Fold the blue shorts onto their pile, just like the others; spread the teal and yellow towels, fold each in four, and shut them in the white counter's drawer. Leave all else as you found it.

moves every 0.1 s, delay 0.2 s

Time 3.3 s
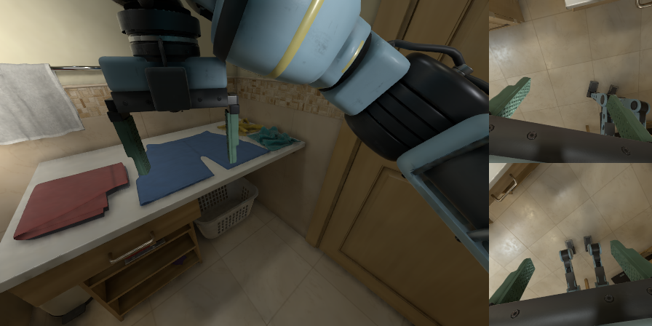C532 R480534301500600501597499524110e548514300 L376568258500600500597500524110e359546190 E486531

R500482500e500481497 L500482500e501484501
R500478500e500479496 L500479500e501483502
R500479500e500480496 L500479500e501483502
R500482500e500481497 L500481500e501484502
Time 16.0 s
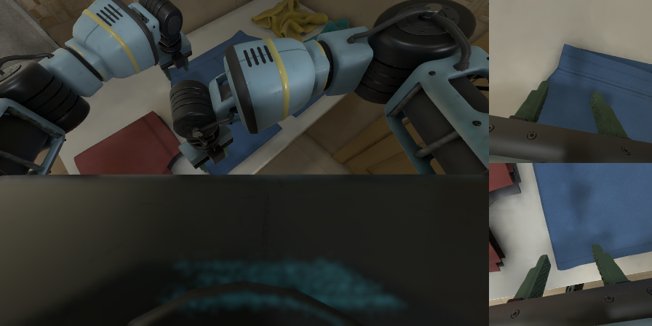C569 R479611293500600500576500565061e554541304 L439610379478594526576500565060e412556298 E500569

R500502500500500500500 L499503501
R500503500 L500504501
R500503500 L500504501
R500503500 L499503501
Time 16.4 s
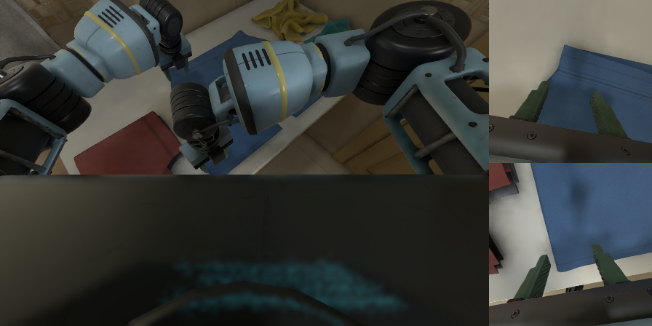C569 R479612293501600500576500564061e553541304 L438612379478594526576500565060e413557298 E500569

R500503500 L499503501
R500503500 L499503500
R500502500 L499503500
R500502500 L499503501
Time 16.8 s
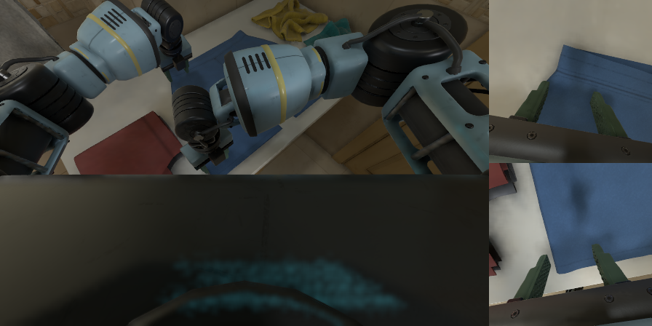C569 R479614293501600500576500564061e553542304 L438613380478594526576500565060e413557298 E500569

R500503500 L499504501
R500503500 L499504501
R500503500 L499503501
R500503500 L499503501
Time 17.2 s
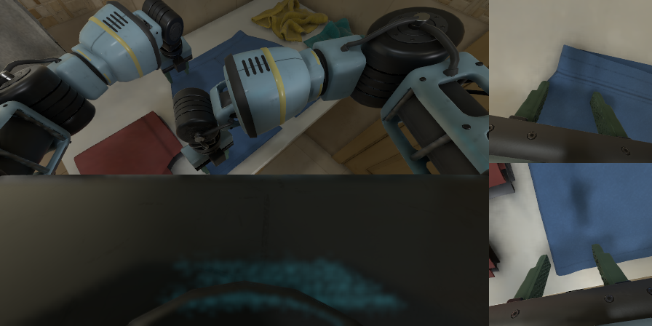C569 R479615293500600500576500565061e553543304 L437615380478594526576500565060e413558298 E500569

R500503500 L499503501
R500503500 L499503501
R500503500 L499503501
hold
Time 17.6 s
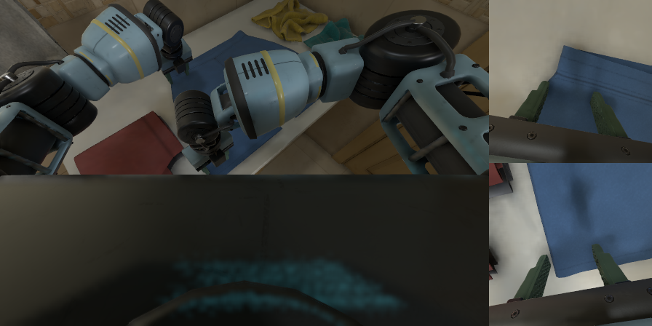C569 R479616293500600500576500564061e553543304 L437616380478594526576500565060e414559298 E500569

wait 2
R500501500
R500502500 L500502501
R500502500 L500503501
R500503500 L499503501
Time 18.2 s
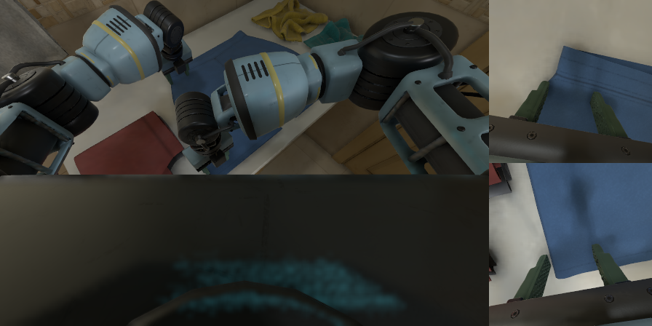C569 R479617293500600500576500564061e553544304 L437617381478594526576500565060e414559298 E500569

R500503500 L499503501
R500503500 L500504501
R500503500 L500504501
R500503500 L499503500
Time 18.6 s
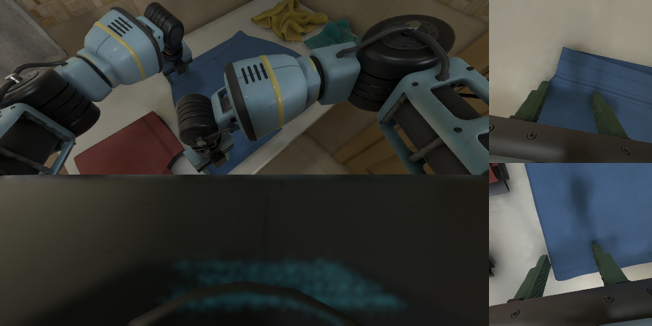C569 R479618293500600500576500564061e553545303 L437618381478594526576500565060e415560298 E500569

R500503500 L499504500
R500503500 L499504500500500500500
R500503501 L499504500
R500503501
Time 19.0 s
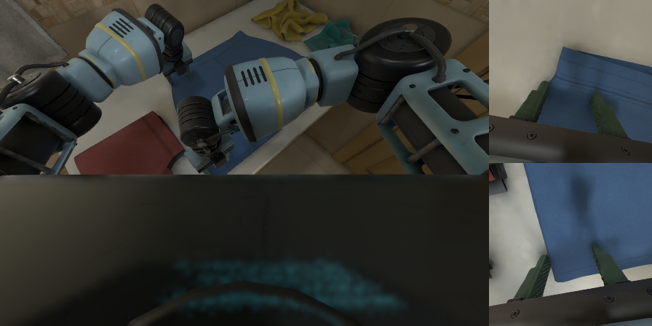C569 R479619293500600500576500565061e553546304 L437618382478594526576500565060e415560298 E500569

hold
hold
R500503501500500500490 L500504501500500500490
R501503502500500500490 L500504501500500500490
R502502502500500500490 L501504502500500500490
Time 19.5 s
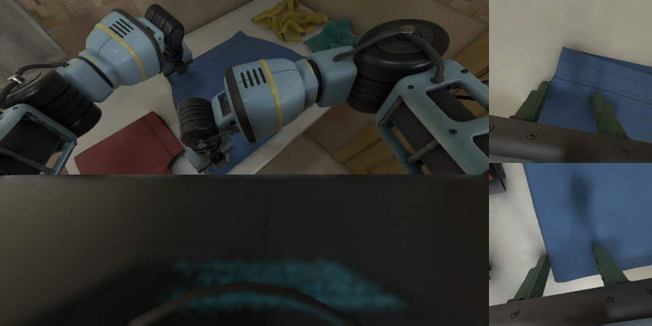C569 R479620293501600500576499565061e552546304 L437618382478594526576499564060e415560298 E500569

R502502502499500501495 L501504502499500500495
R503503503499500501490 L502504502499500500490
R503503502 L502504502
R503503502500500500490 L502504502500500500490
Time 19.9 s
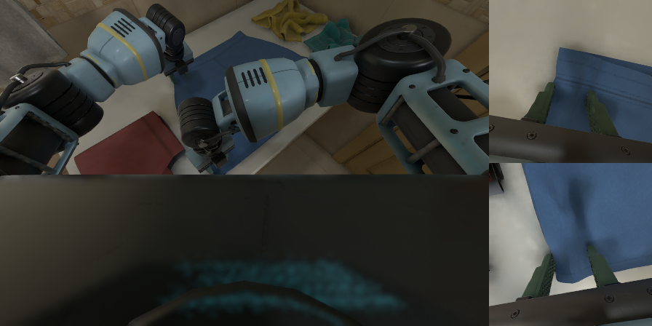C569 R480620294500600500576499564042e554546304 L437618382478594526577500564045e417559299 E500569

R503503502500500500490 L502504502
R503503502499500500494 L502504502500500500490
R503503502 L502504503500500500490
R503503502499500500493 L501504503500500500494
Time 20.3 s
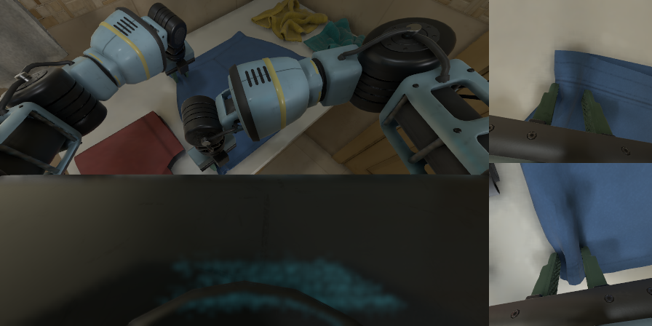C569 R481620294500600501576499565026e554545304 L439618383478594526577499564028e419559299 E500569

R504503502 L502504502
R503503502500500500493 L501504502500500500492
R503503502 L502504503
R503503502499501500493 L502504503499500500495
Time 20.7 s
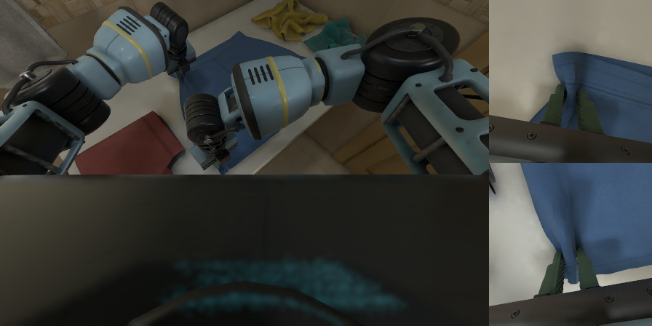C569 R482620295500600501576499565014e556545304 L440618384478594527577499564013e420559300 E500569

R504503503499501500493 L502504503
R504504503499500499494 L501504503
R504504502500500499494 L502503503
R503503502500500500495
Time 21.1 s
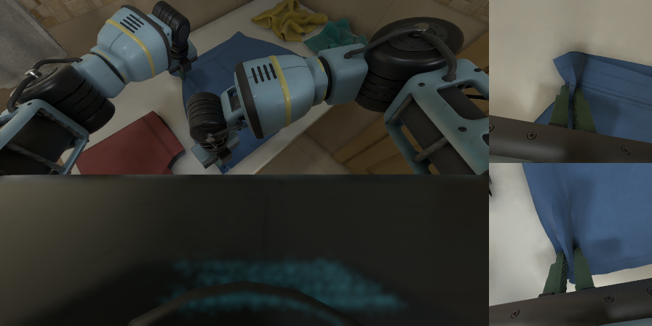C569 R482620296500600500577500564011e557545304 L441618385478594526577500564007e423559300 E500569

R503503501
L500504501
hold
R502504500
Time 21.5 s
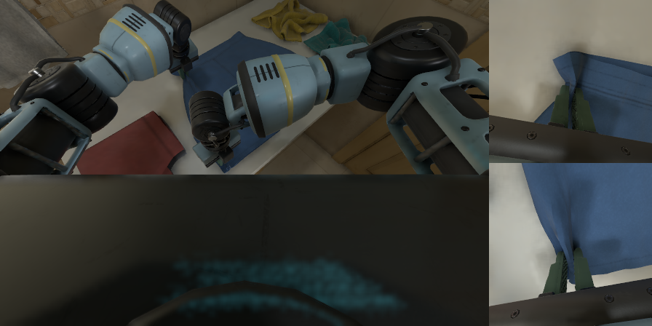C569 R483620297500600501576500565011e557545304 L441618385478594526577500564007e424559301 E500569

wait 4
R502498501 L499501501
R503491501499500499500 L500497501501499501500
R503482502 L501491502
R503476503 L502487502
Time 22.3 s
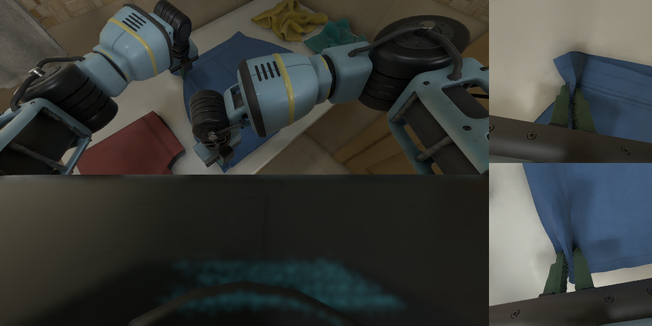C569 R484618297500600500576500565011e558544304 L441618385478594526576500565006e423558300 E500569

R505474504 L502485502501500501500
R506475505 L503486502
R506476506499500500500 L503487503
R506477506 L503487503500500501500
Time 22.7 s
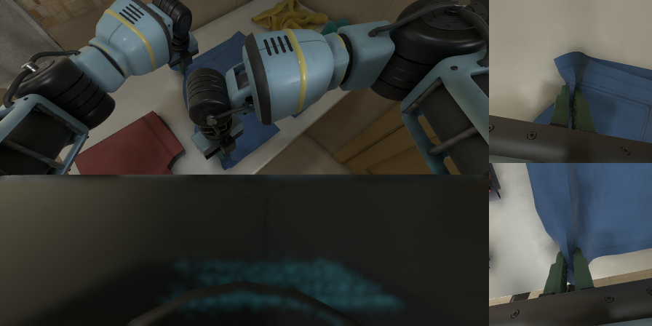C569 R486607299500600500576500565011e561538304 L442612386477593527576500565006e424556301 E500569

R507477507499500501500 L503488503
R508478508498500501500 L505488504500500501500
R510478509498500501500 L506488504499500502500
R511478510499500502500 L505488504
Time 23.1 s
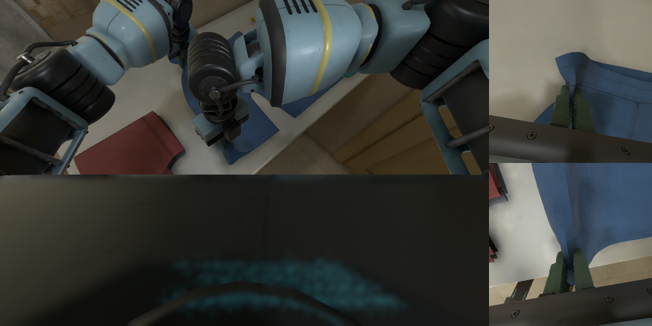C569 R489597302499600498576502565011e566533304 L444606388475593527576501565006e427553302 E500569

R512480511499500502500 L506489505500500502500
R513480512498500501500 L506490505
R514480512498500501500 L507490506499500501500
R514481512499500502500 L506490506499500501500
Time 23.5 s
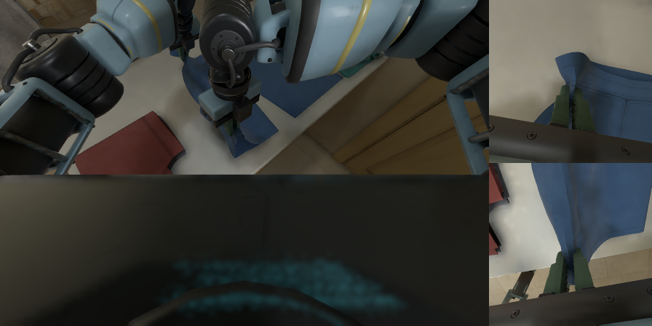C569 R494588306497600496576505565011e573530303 L447601390473593527576504565006e434549303 E500569

R513486511499500501500e512492497 L507492504500500502500
R509490508e508494498 L504495503
R504495504500500500500e505497499 L502497502e513494500
R501499501e502499499 Le509496500
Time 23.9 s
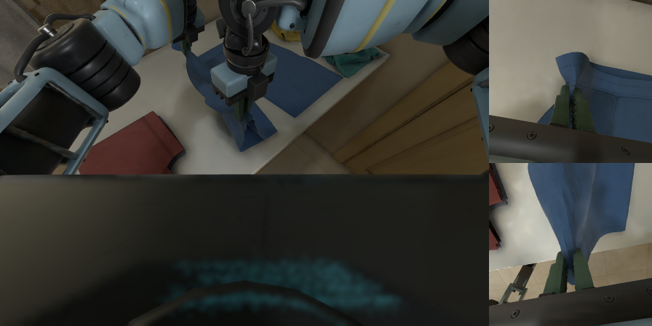C569 R499581311495600494576508564011e578526302 L449597392471592526576505565006e443545304 E500569

hold
hold
hold
hold
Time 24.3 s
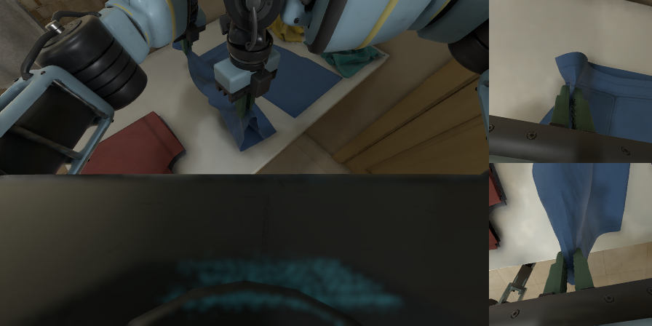C569 R500581311495600494576508564011e579527302 L449598392471592526576505565006e445545303 E500569

hold
hold
hold
hold
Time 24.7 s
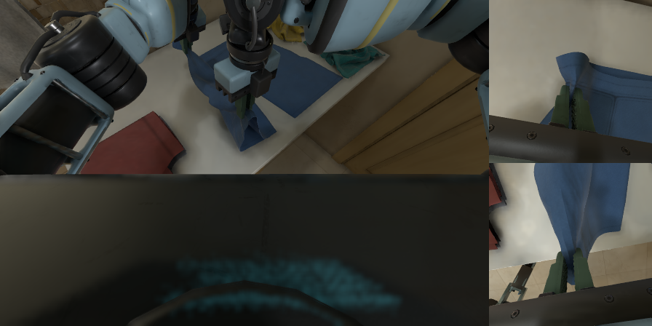C569 R500581311495600494576508564011e579527302 L449598392471592526576505565006e445544303 E500569

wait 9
B502497500
B507491500
B513485500
B519478500
B524473500
B527470501
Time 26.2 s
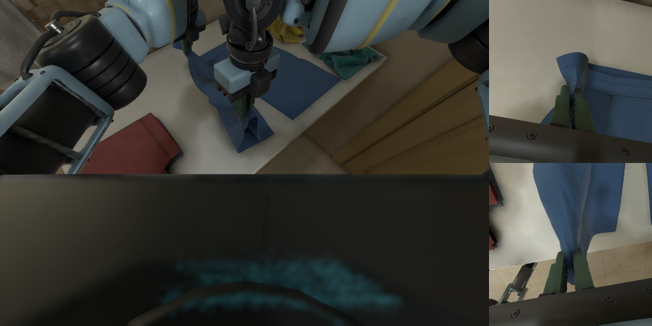C569 R500581311495600494576508564011e580527304 L449598392471592526576505565006e447545305 E500569

B528468501
B529466500
B528467500
L500500500 B527470500
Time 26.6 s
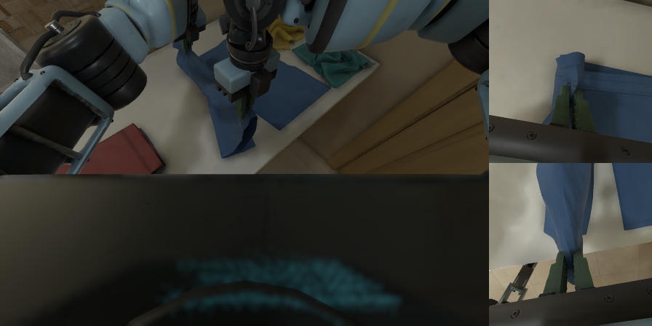C569 R500581311495600494576508564011e581527304 L449598392471592526576505565006e447545305 E500569

B523474500
R498499499500500500500 B519479500
B514485500
B508491500
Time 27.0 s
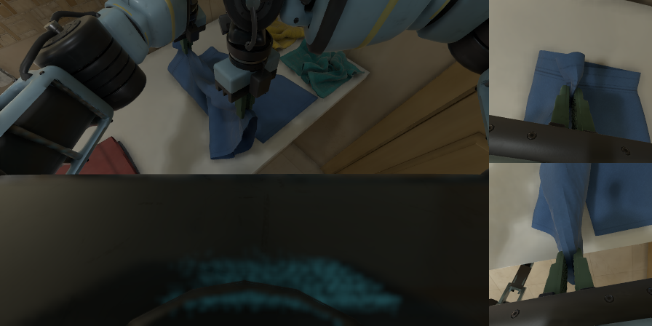C569 R500581311495600494576508564011e579527303 L449598392471592526576505565006e446545304 E500569

hold
hold
B500500500
hold
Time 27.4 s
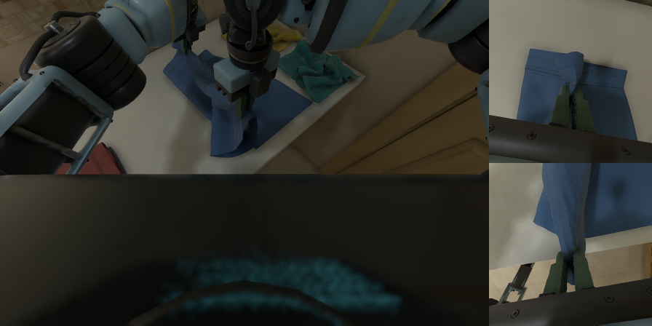C569 R500581311494600494576508564011e578527302 L449598392471592526576505565006e444545303 E500569

hold
L499500499 B501498500
L497499497 B502497500
L496500497 B503496500
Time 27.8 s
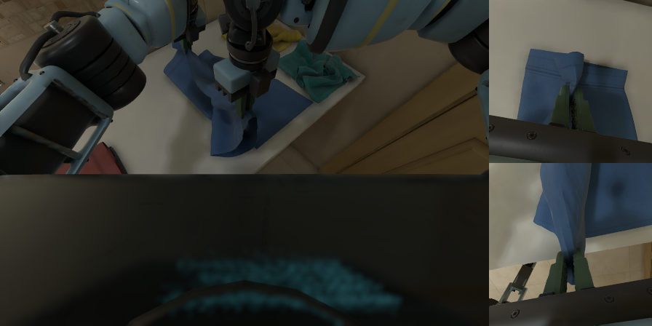C569 R500581311494600494576508564011e579527302 L449598392471592526576505565006e443545303 E500569

L496501497 B505495500
L494501495 B506494500
L492500494 B506493500
L491499494 B506492500
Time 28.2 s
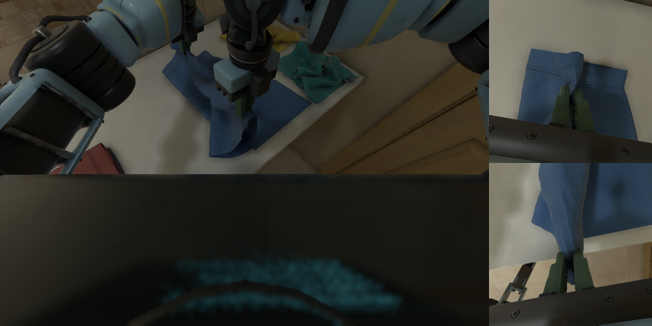C569 R500581311494600494576508564011e579527303 L447598390471592526576505565006e436547304 E500569

L491499493 B507491500
L491500492 B508490500
L489501491 B509489500
L489500491 B510489500
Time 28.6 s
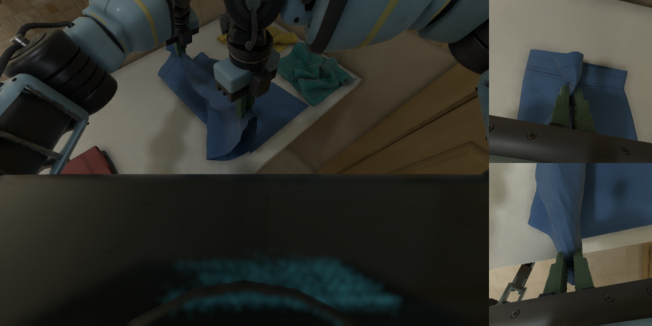C569 R500581311494600494576508564011e579527303 L444598387471592526576505565006e427549303 E500569

L489500490 B510489501
L488500490 B510488501
L487500490 B510487500
L488500490 B511487500
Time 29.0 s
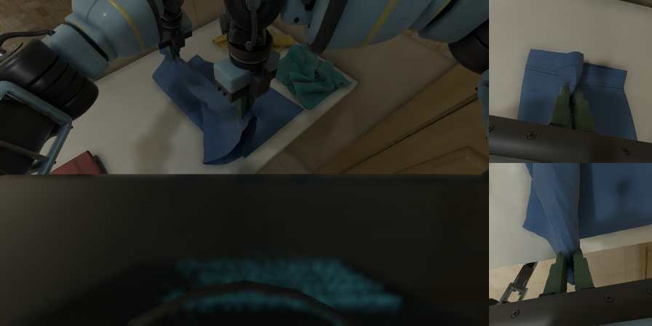C569 R500581311494600494576508564011e579527303 L439598383471592526576505565006e418551301 E500569

L488500490 B511488500
L487500490 B510488500
L487500490 B510488500
L488500490 B510488500
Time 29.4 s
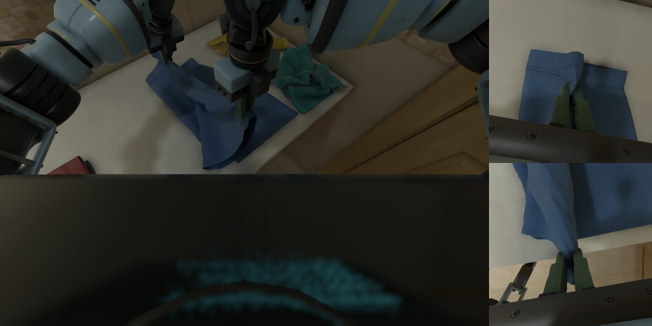C569 R500581311494600494576508564011e579527303 L433598378471592526576505565006e409553298 E500569

L489500491 B509489500
L490501492e485498493 B508490500
L490500492 B508491500
L491499492 B507491500
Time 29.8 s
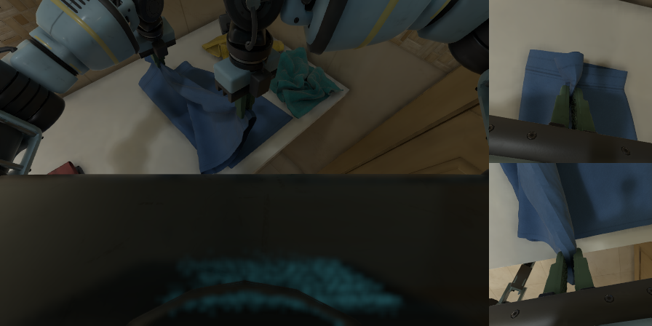C569 R500581311494600494576508564011e579527302 L428598374471592526576506565006e402553295 E500569

L492500494 B507492500
L493500495 B506493500
L494500495 B505495500
L496500496 B503496501
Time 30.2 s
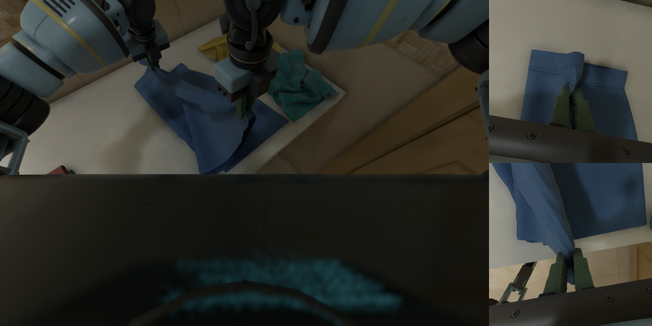C569 R500581311494600494576508564011e579527302 L424598371471592526576506565006e398553293 E500569

L497499497 B502497501
L498500498
L499500500
hold
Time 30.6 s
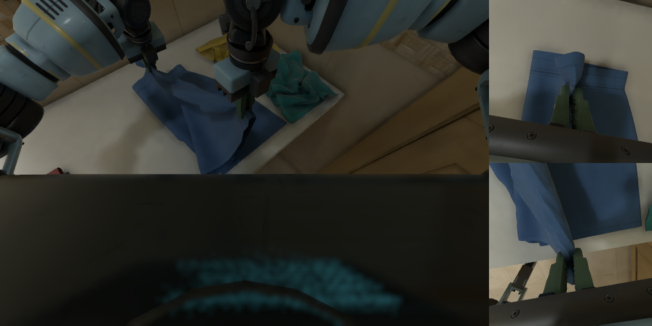C569 R500581311494600494576508564011e579527302 L423598369471592526576506565006e396553292 E500569

hold
hold
hold
hold
hold
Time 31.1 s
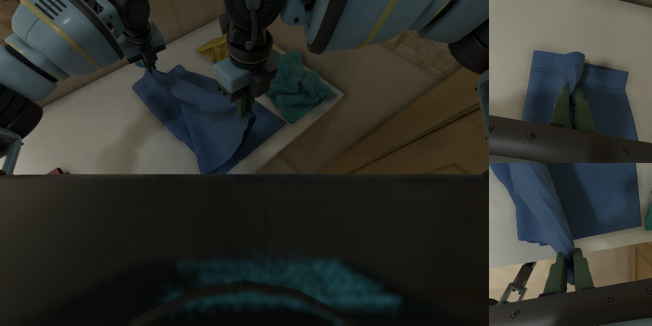C569 R500581311494600494576508564011e579527302 L422598369471592526576506565006e396553292 E500569

R503503503499500501500 L502501502500500501500
R507506506 L505501504499500501500
R510510510498500502500 L508503507498500502500
R512513512498500504500 L509504509498500503500
R513515512498500504500 L509505509498501503500
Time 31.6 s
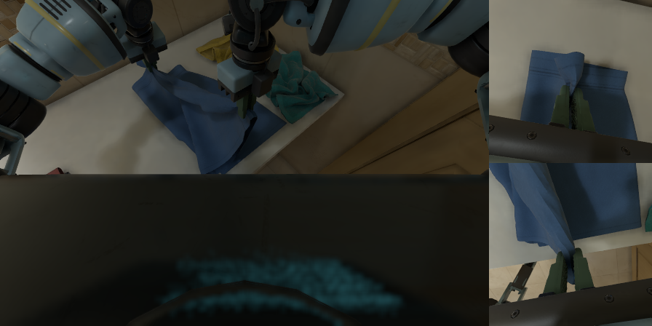C569 R501583313493600493576510564011e581529302 L424599371470592525576507565006e399553294 E500569

R512515512498501504500 L509505508498501503500
R511516511497500504500 L509506508499500503500
R510516510497500503500 L509506508499500503500
R510517509497500503500 L508507508498500503500
